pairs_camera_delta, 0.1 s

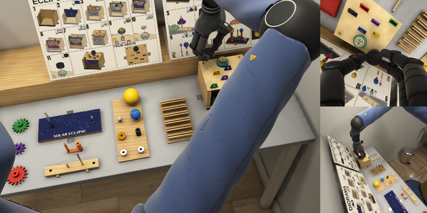R 171 -197 1250, 7 58 81, -78 54 -32, 30, tips 0 -28 176, 15 25 177, -15 25 178. Base. Camera 1096, -6 -58 -81

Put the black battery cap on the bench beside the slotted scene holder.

position x=-41 y=+7 z=-2 rotation rx=+0.2 ry=+5.3 rz=+7.9 grip=-15 thumb thumb_x=+0 thumb_y=+10 thumb_z=-3 index index_x=+0 index_y=-7 index_z=-2 middle middle_x=+0 middle_y=-7 middle_z=-2 | base forward=+0 left=+0 turn_left=+0.0
